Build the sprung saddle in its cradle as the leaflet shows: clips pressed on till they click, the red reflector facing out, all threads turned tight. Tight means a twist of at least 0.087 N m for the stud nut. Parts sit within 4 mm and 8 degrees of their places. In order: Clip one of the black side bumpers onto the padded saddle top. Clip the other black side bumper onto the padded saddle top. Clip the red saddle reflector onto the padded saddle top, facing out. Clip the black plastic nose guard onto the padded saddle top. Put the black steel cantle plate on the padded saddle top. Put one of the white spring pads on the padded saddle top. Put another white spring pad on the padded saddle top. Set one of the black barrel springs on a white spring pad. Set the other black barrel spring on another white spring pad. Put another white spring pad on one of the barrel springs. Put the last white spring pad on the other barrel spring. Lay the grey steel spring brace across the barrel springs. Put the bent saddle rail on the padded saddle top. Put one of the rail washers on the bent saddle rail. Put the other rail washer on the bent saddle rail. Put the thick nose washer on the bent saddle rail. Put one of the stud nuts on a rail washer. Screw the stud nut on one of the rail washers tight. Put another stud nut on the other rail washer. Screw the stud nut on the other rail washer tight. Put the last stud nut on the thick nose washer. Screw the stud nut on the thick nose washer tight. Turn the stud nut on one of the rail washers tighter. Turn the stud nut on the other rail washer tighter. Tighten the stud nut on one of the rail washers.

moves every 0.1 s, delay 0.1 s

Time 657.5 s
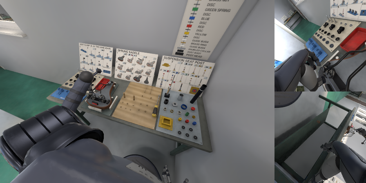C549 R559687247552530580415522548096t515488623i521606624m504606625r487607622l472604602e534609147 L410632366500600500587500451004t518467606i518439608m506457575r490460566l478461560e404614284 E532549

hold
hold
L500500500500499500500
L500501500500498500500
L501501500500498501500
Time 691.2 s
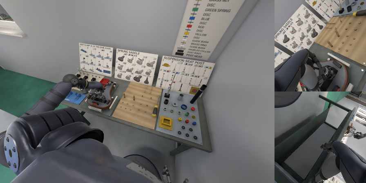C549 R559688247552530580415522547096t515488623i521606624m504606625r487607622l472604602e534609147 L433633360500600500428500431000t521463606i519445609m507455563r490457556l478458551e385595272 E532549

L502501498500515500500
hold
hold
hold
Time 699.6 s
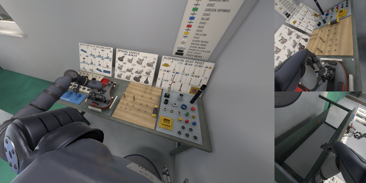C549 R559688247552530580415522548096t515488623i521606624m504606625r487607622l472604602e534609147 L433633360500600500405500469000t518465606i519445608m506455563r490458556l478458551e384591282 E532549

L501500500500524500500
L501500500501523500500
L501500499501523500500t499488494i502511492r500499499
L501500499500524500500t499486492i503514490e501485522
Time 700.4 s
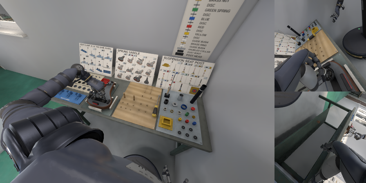C549 R559688248552530580415522548096t515488623i521606624m504606625r487607622l472604602e534609147 L433633359500600500406500535000t519465606i519447607m506455563r490457556l478458551e385581298 E532549

L501499503500500500500t501480486i504517487
Lt501480487i504517488
hold
L500500500500500500500
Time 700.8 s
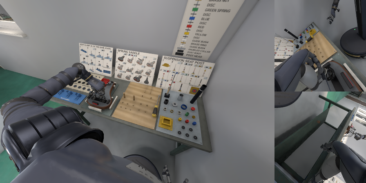C549 R559688247552530580415522548096t515488623i521606624m504606625r487607622l472604602e534609147 L434633359500600500407500536000t520460604i520450605m507455563r490457556l478458551e386581298 E532549

Lt502478485i505519486
hold
Li505520485
Lt502478484
Lt501483488i504515489m500500502r500500501l500501501
Lt499495496i501501497m500500504r500501504l501501504
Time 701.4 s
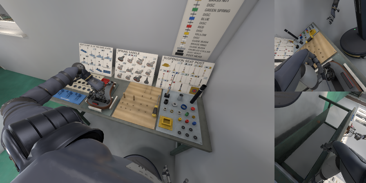C549 R559688247552530580415522548096t515488623i521606624m504606625r487607622l472604602e534609147 L433633359500600500407500537000t520460606i520450606m507455563r490457556l478458551e386581299 E532549

Lt498508500i499488501m500500507r500502508l501502507
Lt498511501i498486502m500501509r500502506l501501505
Li498488502m500501508l500501502
Lt498507502r500500502l500500502
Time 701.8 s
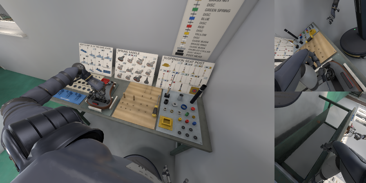C549 R559688247552530580415522548096t515488623i521606624m504606625r487607622l472604602e534609147 L434633359500600500407500536006t518468605i518438608m507456573r490460563l479460557e386581298 E532549

Li500499500r500500502
Lt499500500r500500502
Lt500499500r500500502l500500501
hold
L501498500t501499500i500501500
L501495501t500499500
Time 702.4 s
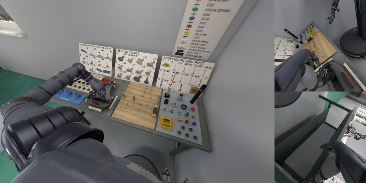C549 R559688247552530580415522548096t515488623i521606624m504606625r487607622l472604602e534609147 L433633359500600500407500536008t517470607i518436608m507456575r490460566l478460559e386581298 E532549

L501493501
L500493500
L500496500
hold
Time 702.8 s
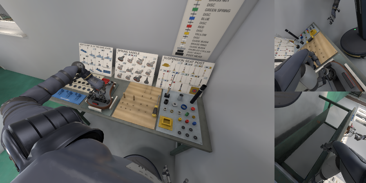C549 R559688247552530580415522548096t515488623i521606624m504606625r487607622l472604602e534609147 L434630359500600500407500536007t517469607i518437608m507456575r490460566l478460559e385580299 E532549

hold
L500500500500497500500t500499499i500501499
L499500500500494500500t501494497i501506497m500500498r500500499l501500499
L499501500500491500500t500498499i500503499m500500499r500501500l501501500
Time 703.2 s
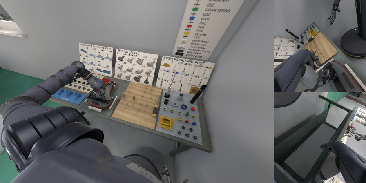C549 R559688247552530580415522548096t515488623i521606624m504606625r487607622l472604602e534609147 L434630359500600500406500533006t517468606i518438607m507456574r490460566l478460559e385581298 E532549

L499502501500488500500t501493497i501507497m500500497r500500498l501500499
L499502502500485500500t500501501i500500501m500500501r500500501l500500501
L499502501500484500500t500502502i500497502l500500501
L500502500500484500500i499496503
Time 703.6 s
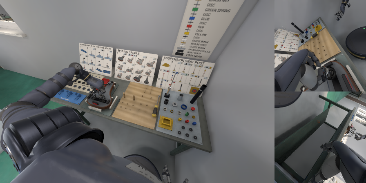C549 R559688247552530580415522548096t515488623i521606624m504606625r487607622l472604602e534609147 L433631360500600500401500515000t518464604i519443606m507457573r490460565l479461559e385585293 E532549

L500502500500485500500
L500501501500488500500
L500501501500491500500
L500501500500494500500
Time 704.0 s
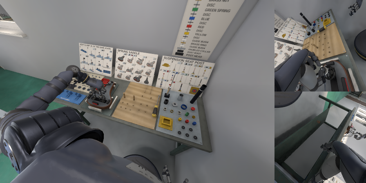C549 R559688247552530580415522548096t515488623i521606624m504606625r487607622l472604602e534609147 L433632360500600500400500495004t518467606i518439608m507456574r490460566l479461560e385588288 E532549

L500501499500496500500
L500500500500497501500e498498497
L500500500501498501500e498497498
L500500500500498500500
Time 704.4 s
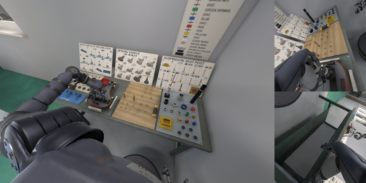C549 R559688247552530580415522548096t515488623i521606624m504606625r487607622l472604602e534609147 L433632360500600500401500489004t518467606i518439608m507456574r490460566l479461560e384588287 E532549

L500501500500498500500
L500500500500498500500
L500500500500498500500
L501500500500498500500
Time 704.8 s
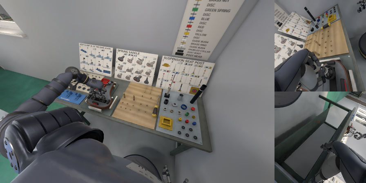C549 R559688247552530580415522547096t515488623i521606624m504606625r487607622l472604602e534609147 L433632360500600500401500486004t518467606i518439608m507456574r490460566l479461560e384588286 E532549

L501500500500498500500
L500500500500497500500
hold
L500501500500498500500
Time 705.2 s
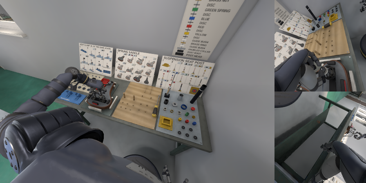C549 R559688247552530580415522548096t515488623i521606624m504606625r487607622l472604602e534609147 L433632360500600500402500483004t518467606i518439608m507456574r490460566l479461560e384589285 E532549

L500501500500498500500
L500501499500498500500
L500500500500498500500
L500500500500497500500
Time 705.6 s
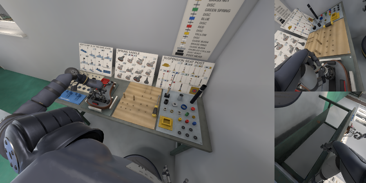C549 R559688247552530580415522548096t515488623i521606624m504606625r487607622l472604602e534609147 L433633360500600500402500479004t518467606i518439608m507456574r490460566l479461560e384590284 E532549

hold
L500501500500498500500
L501501500500498500500
L501500500500497500500
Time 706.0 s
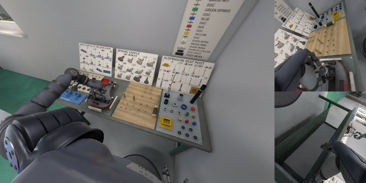C549 R559688247552530580415522548096t515488623i521606624m504606625r487607622l472604602e534609147 L433633360500600500403500476004t518467606i518439608m507456574r490460566l479461560e384590283 E532549

L500500499t500496500i501505500
L500500499500499500500t500495500
L500500500i501505500
Lt500502500i500505500
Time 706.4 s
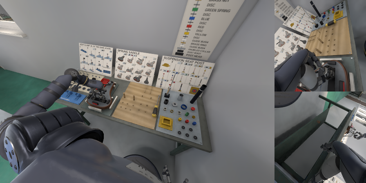C549 R559688247552530580415522548096t515488623i521606624m504606625r487607622l472604602e534609147 L433633360500600500404500474000t518465607i519443608m507456574r490460566l479461560e384590283 E532549

Lt500502499i500501499
Lt501492495i502509494m500500498r500500498l500500499
Lt502482489i504516488m500500497r500500497l501500497
Lt503476484i505521483m500500497
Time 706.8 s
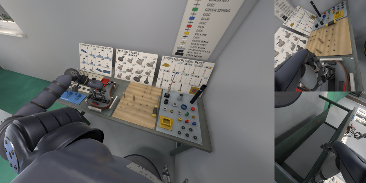C549 R559688247552530580415522548096t515488623i521606624m504606625r487607622l472604602e534609147 L433633360500600500404500474000t518466606i519445608m507456574r490460566l479461560e384590283 E532549

Lm500500497r500500497
Lt503475483i505523482m500500497r500500497l501500497
Lm500500497
Lm500500497r500500497
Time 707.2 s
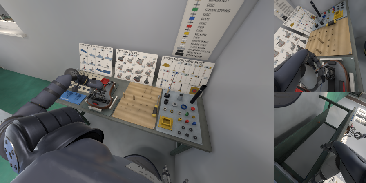C549 R559688247552530580415522548096t515488623i521606624m504606625r487607622l472604602e534609147 L433633360500600500404500474000t517465607i519445608m507456570r490460562l479461556e384590283 E532549

Lt504476482m500500497r500499497l500500498
hold
Lm500500497r500499497l500499498
hold
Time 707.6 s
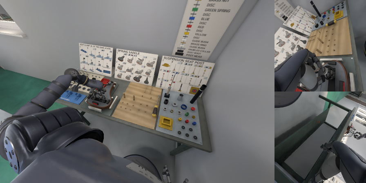C549 R559688247552530580415522548096t515488623i521606624m504606625r487607622l472604602e534609147 L433633360500600500404500474000t518465607i519445609m507456566r490459558l479461553e384590283 E532549

hold
Li505523481m500499498r500499499l500499499
hold
hold
Lr499499499l500499499
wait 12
L500501500500507500500
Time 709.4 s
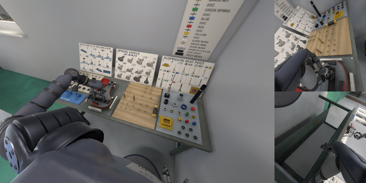C549 R559688247552530580415522548096t515488623i521606624m504606625r487607622l472604602e534609147 L433633360500600500404500474000t518465607i519445609m507455563r490458556l478458551e384590283 E532549

L500501500500514500500
L500501500500517500500
L500501499500518500500
L501501499500518500500
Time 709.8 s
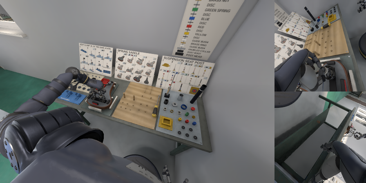C549 R559688247552530580415522548096t515488623i521606624m504606625r487607622l472604602e534609147 L433633360500600500400500493000t519465607i519445609m507455563r490458556l478458551e385588288 E532549

L501501499500518500500
L500501499500518500500
L500501499500518500500
L500501499500518500500e501486517
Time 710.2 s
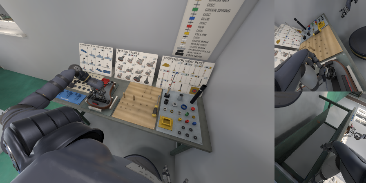C549 R559688247552530580415522548096t515488623i521606624m504606625r487607622l472604602e534609147 L433633360500600500402500519000t521465607i518444609m507455563r490458556l478458551e385584295 E532549

L500501498500517500500
L500501498500511500500
hold
hold
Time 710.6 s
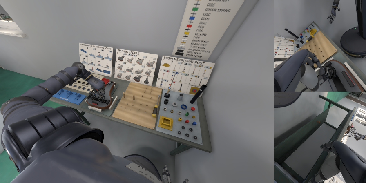C549 R559688247552530580415522548096t515488623i521606624m504606625r487607622l472604602e534609147 L433633360500600501407500537000t522465607i518444609m507455563r490458556l478458551e386580299 E532549

L500500499
hold
Lt498476482i506524479r500499500
hold
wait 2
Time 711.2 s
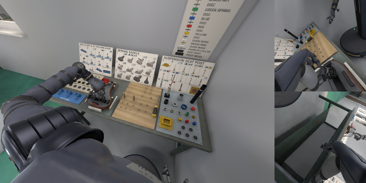C549 R559688247552530580415522548096t515488623i521606624m504606625r487607622l472604602e534609147 L433632360500600501407500537000t519460604i519449606m507455563r490457556l478458551e386580299 E532549

Lt503480486i505520485
Li505519485
Lt503481486i505518485
L500501501t502484488i504514487m500500501r500500501l500500501
Lt500496496i501502495m500500502r500501502l501502503
Lt499508501i499489501m500501507r500502505l501502507
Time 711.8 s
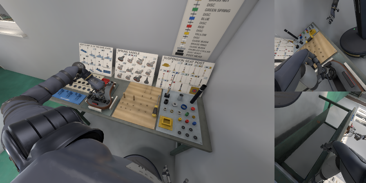C549 R559688247552530580415522548096t515488623i521606624m504606625r487607622l472604602e534609147 L433632360500600500407500537000t518459604i520450606m507455563r490457557l478458551e386580300 E532549

Lt499514503i499484502m499501510r500502508l501502507
hold
Lt500507501i499493501m500500505r500501505l500501502
Lt500501500i499499500m500500502r500500502l500500501
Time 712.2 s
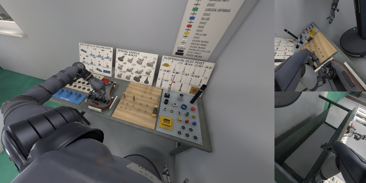C549 R559688247552530580415522548096t515488623i521606624m504606625r487607622l472604602e534609147 L433633360500600501407500537010t517471606i518435608m506457573r490459564l479461558e386580299 E532549

Lt500499500i500501500r500500501l500500501
L500499500t500499500i500502500
L500497499t500499500
L500495499t500499500
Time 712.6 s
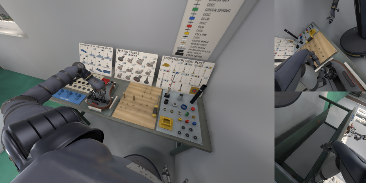C549 R559688247552530580415522548096t515488623i521606624m504606625r487607622l472604602e534609147 L433632360500600501407500537009t518471606i518436608m506457574r490460566l478461559e386580299 E532549

L500493499t500499500i500501500
L500494500t500499500
hold
hold
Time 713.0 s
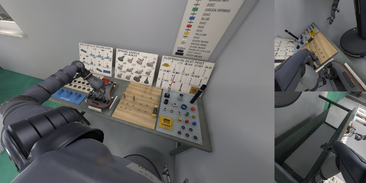C549 R559688247552530580415522548096t515488623i521606624m504606625r487607622l472604602e534609147 L433630360500600501407500537008t518470606i518436608m506457574r490460566l478461559e385580299 E532549

L500500501500499500500t500501500i499498500
L498499504500496500500t499510502i498490500
L496499508500491500500t498516502i497484501
L494497512500484500500
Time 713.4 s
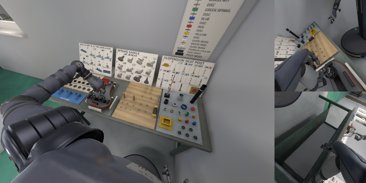C549 R559688247552530580415522548096t515488623i521606624m504606625r487607622l472604602e534609147 L433630362500600500405500531020t517478608i516428608m506457574r490460566l478461559e385580299 E532549

L493495514500479500500
L492493516500475500500i500498500
L492491516500471500500
L492490515500469500500e497505487
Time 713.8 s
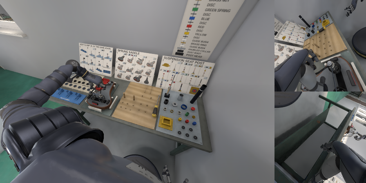C549 R559688247552530580415522548096t515488623i521606624m504606625r487607622l472604602e534609147 L430627367500600500400500501032t516485608i515420609m506457574r490460566l478461559e385582296 E532549

L493489515500469500500
L493489514500469501500
L494490513500469501500
L494490513501469500500
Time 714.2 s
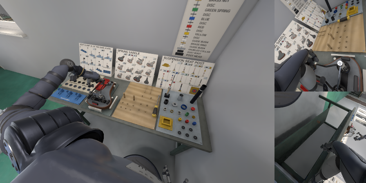C549 R559688247552530580415522548096t515488623i521606624m504606625r487607622l472604602e534609147 L426623374499600499413499451032t516485608i516420609m506457574r490460566l478461559e384585290 E532549

L494490513501468500500
L494490513500468500500
L494489513500469500500
L494489514500469500500
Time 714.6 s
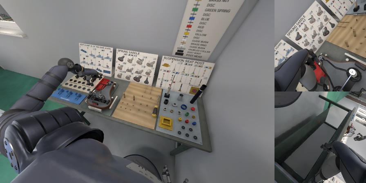C549 R559688247552530580415522548096t515488623i521606624m504606625r487607622l472604602e534609147 L423618380500600500445500417032t516485608i516420609m506457574r490460566l478461559e384586288 E532549

L493490514500469500500e498492506
L493490515500469500500
L493490516500469500500
L493491517500472500500
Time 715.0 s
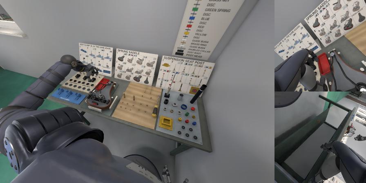C549 R559687247552530580415522548096t515488623i521606624m504606625r487607622l472604602e534609147 L420614387500600500488500401032t516485608i516420609m506457574r490460566l478461559e383582292 E532549

L492494516500477501500
L493496513500482501500
L495498510500487500500
L497499506501493500500
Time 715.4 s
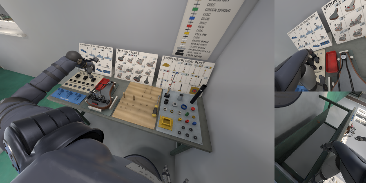C549 R559687247552530580415522547096t515488623i521606624m504606625r487607622l472604602e534609147 L417612392500600499516499401032t516485608i516420609m506457574r490460566l478461559e384577298 E532549

hold
L500500499500500500500
hold
hold
